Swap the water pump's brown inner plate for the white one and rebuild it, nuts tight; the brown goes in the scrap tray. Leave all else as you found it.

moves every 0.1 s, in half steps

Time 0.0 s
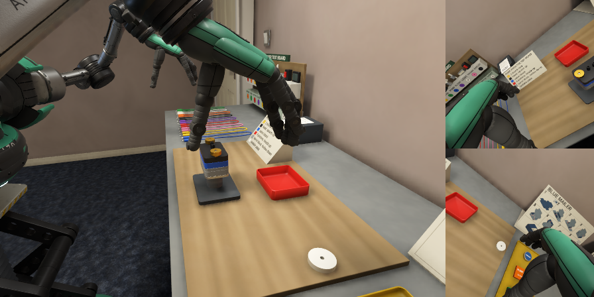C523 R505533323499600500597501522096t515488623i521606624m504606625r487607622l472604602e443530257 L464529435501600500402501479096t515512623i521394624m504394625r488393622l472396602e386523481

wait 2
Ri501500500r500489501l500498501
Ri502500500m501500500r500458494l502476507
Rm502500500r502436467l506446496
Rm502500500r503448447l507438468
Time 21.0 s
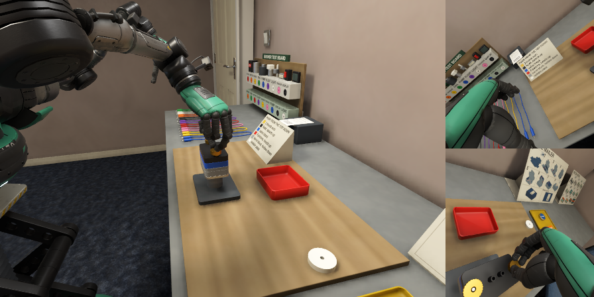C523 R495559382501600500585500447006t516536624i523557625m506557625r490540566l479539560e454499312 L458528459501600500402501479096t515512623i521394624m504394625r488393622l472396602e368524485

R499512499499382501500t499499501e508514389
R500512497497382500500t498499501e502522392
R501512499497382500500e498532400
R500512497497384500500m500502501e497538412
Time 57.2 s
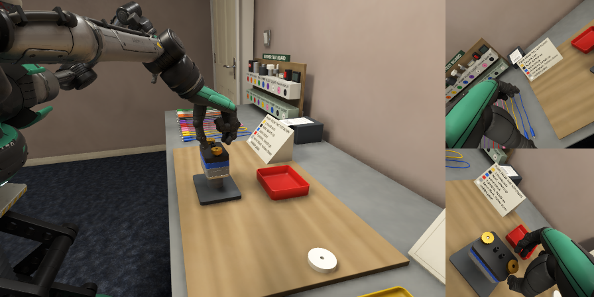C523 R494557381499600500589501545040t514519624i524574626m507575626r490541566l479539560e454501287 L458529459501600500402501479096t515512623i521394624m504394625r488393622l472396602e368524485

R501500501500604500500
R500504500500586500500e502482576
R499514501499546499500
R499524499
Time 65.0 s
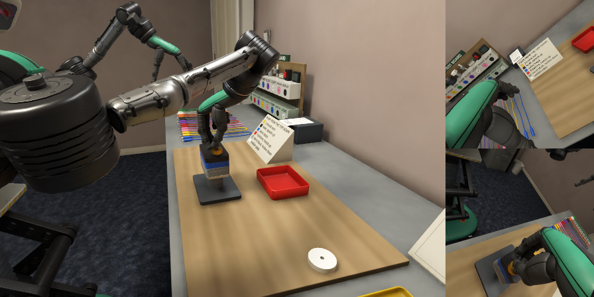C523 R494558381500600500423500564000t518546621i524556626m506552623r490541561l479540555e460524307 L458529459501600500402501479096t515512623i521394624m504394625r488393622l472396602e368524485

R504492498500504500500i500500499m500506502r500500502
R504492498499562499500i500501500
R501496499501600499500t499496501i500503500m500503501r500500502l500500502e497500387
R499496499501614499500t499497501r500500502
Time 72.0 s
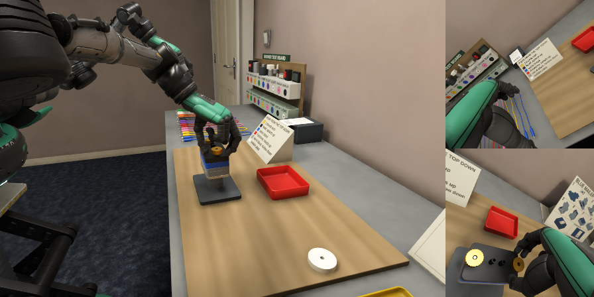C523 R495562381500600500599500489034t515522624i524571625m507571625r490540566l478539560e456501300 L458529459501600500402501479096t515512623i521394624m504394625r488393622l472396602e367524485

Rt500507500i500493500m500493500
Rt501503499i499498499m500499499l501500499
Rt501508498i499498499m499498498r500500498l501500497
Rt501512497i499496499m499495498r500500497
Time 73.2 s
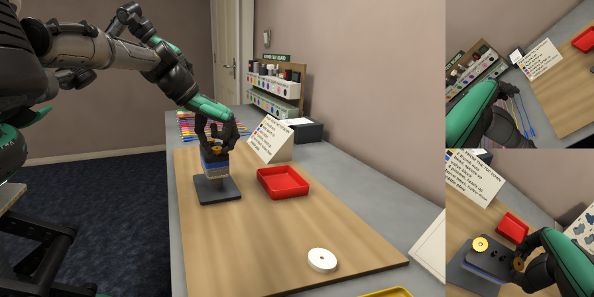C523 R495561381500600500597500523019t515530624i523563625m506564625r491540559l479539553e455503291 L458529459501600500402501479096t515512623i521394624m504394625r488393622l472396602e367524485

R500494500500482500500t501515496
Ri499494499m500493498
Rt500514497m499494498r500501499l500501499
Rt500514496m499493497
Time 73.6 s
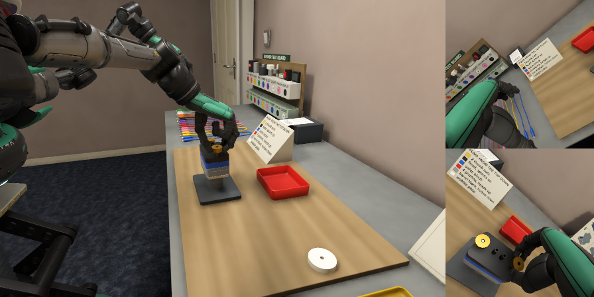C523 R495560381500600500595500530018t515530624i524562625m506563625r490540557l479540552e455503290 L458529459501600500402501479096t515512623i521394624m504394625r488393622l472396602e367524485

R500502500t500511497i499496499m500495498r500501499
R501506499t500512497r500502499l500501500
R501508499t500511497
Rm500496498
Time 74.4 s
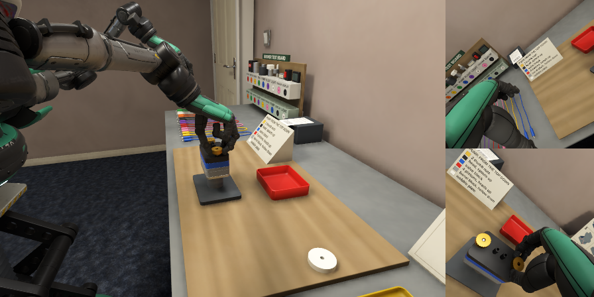C523 R495562381500600500595500530018t515530624i524562625m507563625r490543556l478542551e455503290 L458529459501600500402501479096t515512623i521394624m504394625r488393622l472396602e367524485

Rt500502500i500499500m500499500
R501498501t500499500i500501500m500501500
Rt500499500i500502500m500502500
R500494500t500499500i500503500m500503500
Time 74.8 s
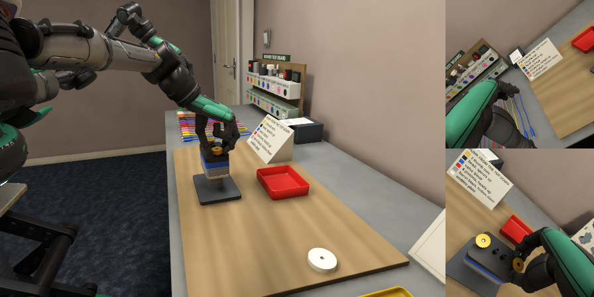C523 R495561381500600500595500530021t515527625i524563625m507564625r490543556l478542551e455503290 L458529459501600500402501479096t515512623i521394624m504394625r488393622l472396602e368524485

R500490500t500498500i500503500m500503500
R500484500t500497499i500503500m500503500
R499482499
R499482499i500502500r500499502l500499501
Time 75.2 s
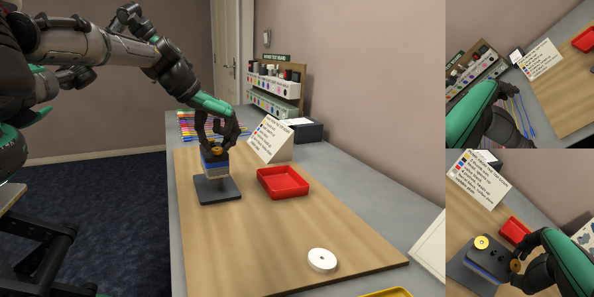C523 R495559381500600500595500530027t515525624i524566625m507567625r490543556l478542551e455502289 L458529459501600500402501479096t515512623i521394624m504394625r488393622l472396602e368524485

Ri500502500m500501500r500497503l500500503
Rr500498506l500499504
Rm500501500r500499504l501497504
Rr500500503l501498505
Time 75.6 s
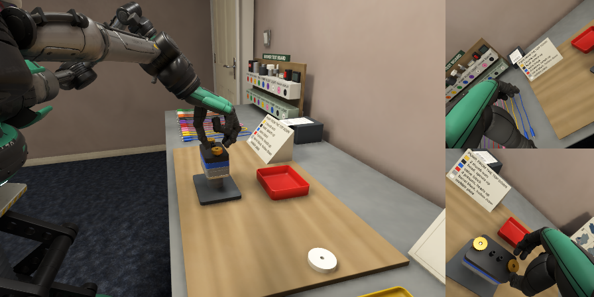C523 R495557381500600500595500530030t515524624i524569625m507569625r490540560l478541554e455502289 L458529459501600500402501479096t515512623i521394624m504394625r488393622l472396602e367524485

R499498501500516500500t500503500i500497500m500496500r500500505l501499505
R499498501501556501500t500509500i500491500m500490500
R499500501501590501500t500510500i500490500m500490500e501478578
R499500501500606500500t500509501i500496500m500495500
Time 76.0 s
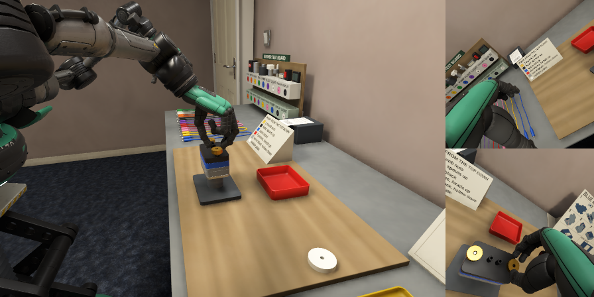C523 R495557381499600501600501505019t515529624i524563625m507563625r490540566l479539560e455500298 L458529459501600500402501479096t515512623i521394624m504394625r488393622l472396602e368524485

R500498500500608500500t500502501i500496500m500497500
R500498497500608500500t500502500e495506599
R500500497499592501500t501502499i499497500m500497499l500500499
R499502499497552500500t500501500i500499500m500499500
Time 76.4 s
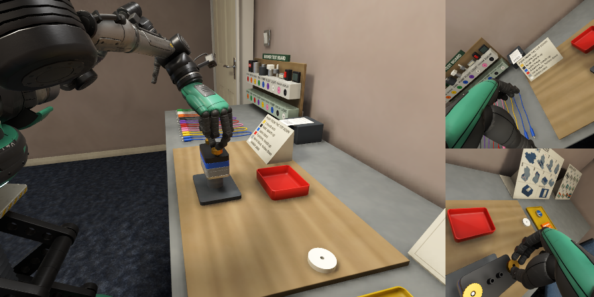C523 R495557381500600501571500429008t515535624i524558625m507558625r490540566l479539560e454501317 L458529459500600500402500479096t515512623i521394624m504394625r488393622l472396602e368525485

R499500499500518500500t501504499i499499499m499498499
Rt501510497i499496498m499496498r500500497l500500498
R499502499t500500501i500500501m500501500r499500500l500500501
R500516500t499497501r500500501l500500501
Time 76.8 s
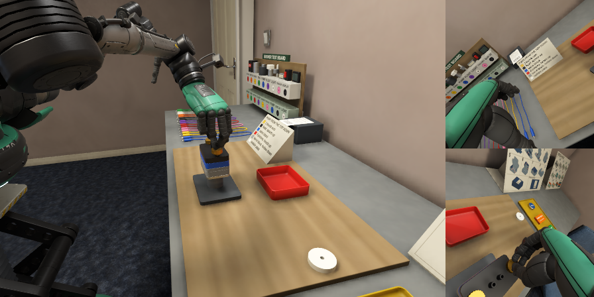C523 R495558381500600501565501424000t516541623i523555624m506555624r490540564l479539558e454501319 L458529459501600500402501479096t515512623i521394624m504394625r488393622l472396602e368525485

R501524501499482499500
R500522503499440501500i501503501m500501501e507496452
R500522503497402503500t499496501e506488418
R500522503497384503500t499495502e505496401
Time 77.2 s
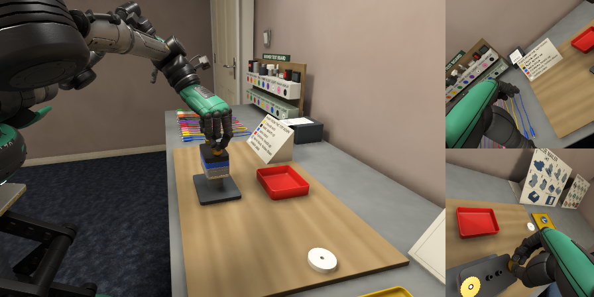C523 R495558381501600500588499452002t516539623i523555625m506557625r490540566l479539560e455499310 L458528459501600500402501479096t515512623i521394624m504394625r488393622l472396602e368524485

R500522503499382501500t499494502i501504501e504512391
R499522501499382501500i501505501e501526394
R497522500497384500500t499492502e499536405
R499522499497388500500t498491502i500500499m500503501e498540424
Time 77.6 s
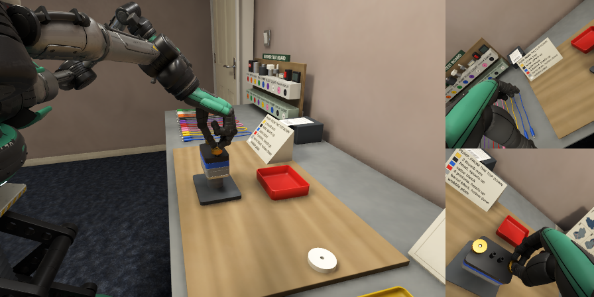C523 R495558382500600500594500533002t517541623i524560626m506555624r490540566l479539560e455502289 L458529459501600500402501479096t515512623i521394624m504394625r488393622l472396602e368524485

R500522497497392500500t497489503i500498500m500504502e498544441
R500522497497396500500t497488503i500498500e502550458
R501522496499400501500t496487503m501505503e506552479
R501522496499400501500t496486503m501506503e514568500
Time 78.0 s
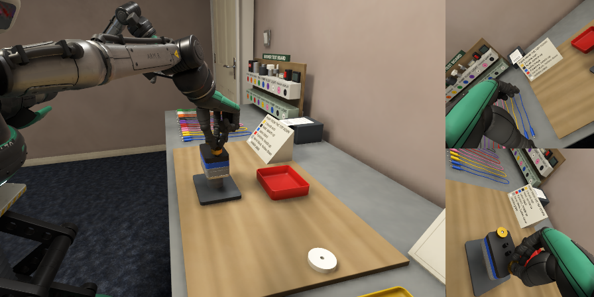C523 R494558382500600500547500588001t516540623i524558626m506555624r490540566l479539560e455511281 L458529459501600500402501479096t515512623i521394624m504394625r488393622l472396602e367524485

R501522496500400500500t496485503m501506503e519574521
R503522494499396501500t496485503m501506503
R503522494499390501500t496485503m501506503
R503522494499384501500t496484503
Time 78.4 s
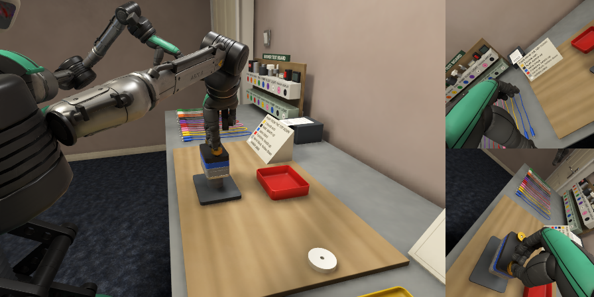C523 R494558382500600500475500597004t516539624i524558626m507557625r490540566l479539560e459522290 L458529459501600500402501479096t515512623i521394624m504394625r488393622l472396602e367524485

R504522496499382501500m500506503
R503516497499402501500t496484503e500498608
R503502497500446500500t495483503
R506492497500504500500m500501500
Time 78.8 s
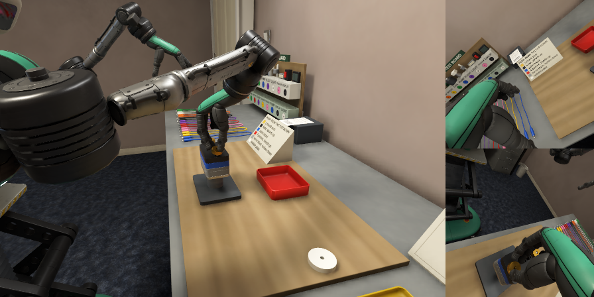C523 R494558381500600500422500563019t513526626i524558626m507562628r490540566l479539560e460522309 L458529459501600500402500479096t515512623i521394624m504394625r488393622l472396602e368525485

R503488497500562500500t499497500m500496498
R500494497500600500500t502509499e495498388
R499498499501614499500t503513498m500497498
R499498501503614500500t503511498e480474402
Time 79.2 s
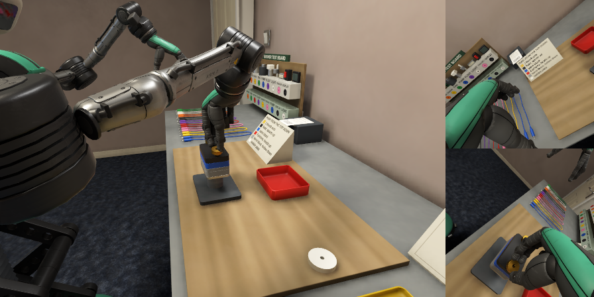C523 R494557381500600498471502596015t513529626i524558626m507560626r490540566l479539560e459521291 L458528459501600500402501479096t515512623i521394624m504394625r488393622l472396602e368524485

R499500501503608500500m499497499
R499500501503602500500m499497499
R499500501503600500500t501501500
R500500500501600499500e487446496
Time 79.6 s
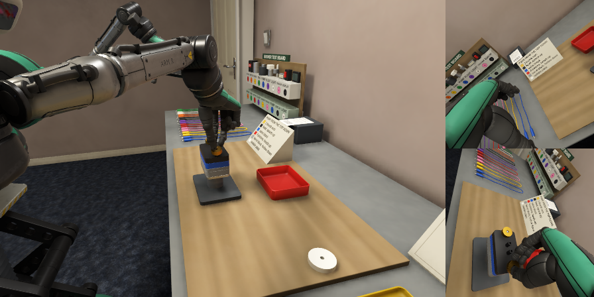C523 R494557382499600500544501590008t515535624i524558626m506559626r490540566l479539560e455513281 L458529459501600500402501479096t515512623i521394624m504394625r488393622l472396602e368524485

R500500500501604499500
R500502500501608499500m500497499
R501502501500612500500e504456572
R501502501500614500500
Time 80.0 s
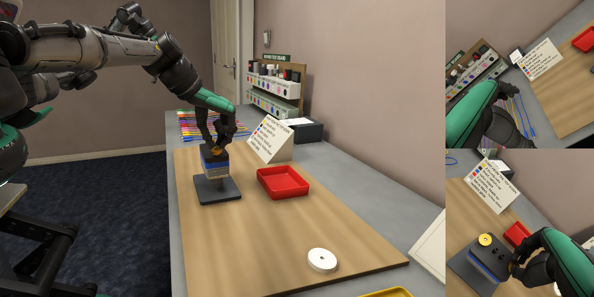C523 R495557382499600501594501534008t515536625i524558626m506559626r490540566l479539560e455504288 L458529459501600500402501479096t515512623i521394624m504394625r488393622l472396602e368524485

R500500500500616500500
R499500499497616500500e496474612
R499500499497618500500m500497498
R497500500499616501500e491504609
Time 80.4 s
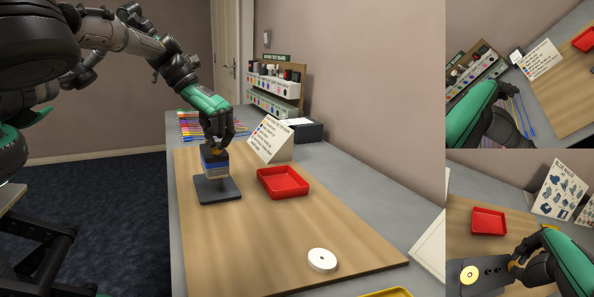C523 R495557381500600501588500453007t515536625i524558626m506557625r490540566l479539560e455499309 L459529459501600500402501479096t515512623i521394624m504394625r488393622l472396602e368524485

R497510500499584501500m500499500
R501522499m500502501
R501520499499476499500
R500518500499422499500e507490435
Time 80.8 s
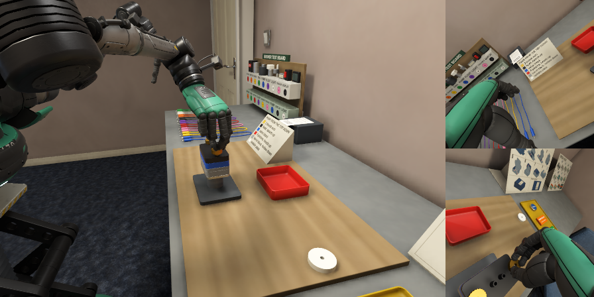C523 R495558381501600501571500429006t516536624i524558626m506555623r490540566l479539560e454501317 L458529459501600500402501479096t515512623i521394624m504394625r488393622l472396602e368524485

R501518499497392500500m501504503e508494406
R501518499496384502500t498499500m501505503
R500518497496382502500m501506503
R501518496497382500500t495498500m501508504
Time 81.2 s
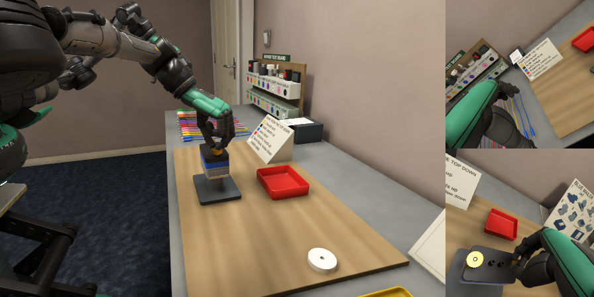C523 R495559382500600500600500500003t519537624i524558626m506552622r490540566l479539560e456501297 L458529459501600500402501479096t515512623i521394624m504394625r488393622l472396602e368524485

R501516496499382499500t493498500i499499499m501510505e496536405
R503516494497386500500t492497501m501512506e495538427
R504516493497390500500t491496501m501513507e498546446
R507516493500396500500t490496501m501514507e503550467
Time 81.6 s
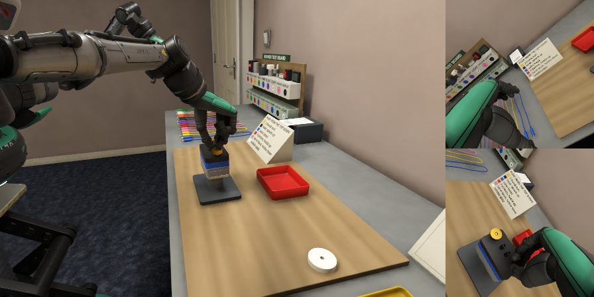C523 R493559382499600499575501566003t518537624i523557625m506552622r490540566l479539560e455508282 L458529459501600500402501479096t515512623i521394624m504394625r488393622l472396602e368525485

R508516494500400500500t491497500m501515507
R507518496500400500500i501500501m501515507e517572514
R507518498500398500500m501516507
R506518500499392501500t496497501
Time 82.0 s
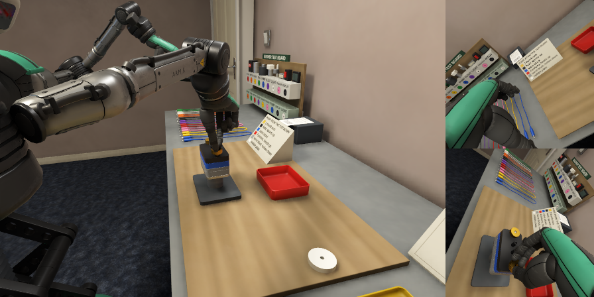C523 R494558381500600500505500600004t511536624i524558626m506554623r490540566l479539560e457520284 L458528459501600500402501479096t515512623i521394624m504394625r488393622l472396602e368524485

R503518500499386501500t498497501m502518507
R501518501499382501500t500497501m502519507
R499516501499386501500t502499500i499498499m502520507e505496620
R497502503499422501500t503500500m502521507e499480592
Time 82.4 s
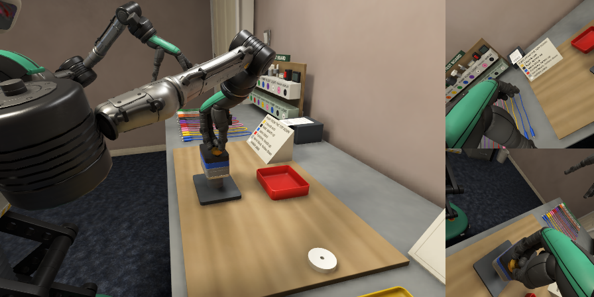C523 R495558381500600500432500573009t510533625i524559626m506553623r490540566l479539560e460523304 L458529459501600500402501479096t515512623i521394624m504394625r488393622l472396602e368524485

R497484503499466501500t503502500m502522508
R497484500t503502500m501519507
R499490499t503502500m499499500
Rm499487496
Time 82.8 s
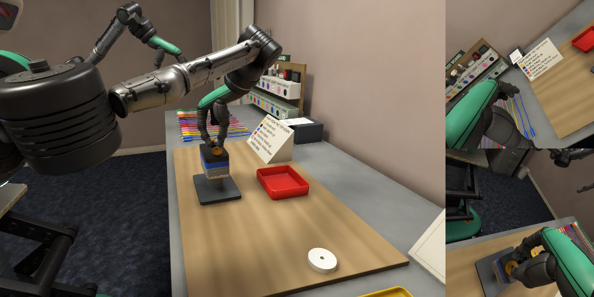C523 R494556381500600500422500562016t514534625i523557625m507574631r490540566l479539560e460520310 L458529459501600500402501479096t515512623i521394624m504394625r488393622l472396602e368524485

Rm499485495
R500500500500504500500t500499499i500503500m499492496
R501500501500536500500t500493500i500508500m500503498
R503500500501574499500t500487500i500513500m500511499
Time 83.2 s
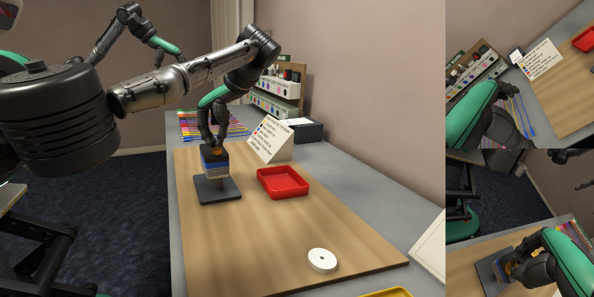C523 R494556381500600499428500570012t515534624i523560625m506561625r490540566l479539560e460521307 L458529459501600500402501479096t515512623i521394624m504394625r488393622l472396602e368524485

R501500499501596499500t500485500i500515500m500514500e494496390
R499498499503602500500
R499498501503604500500
R499500501503604500500e480464434
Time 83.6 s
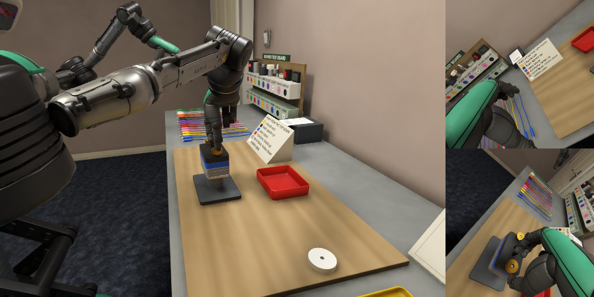C523 R494556381500600499491501600040t515519624i523575625m506574625r490540566l479539560e458519287 L458529459501600500402501479096t515512623i521394624m504394625r488393622l472396602e368524485

R499500501503600500500
R499498501503598500500
R500500503503598500500e486444498
R500498503503600500500
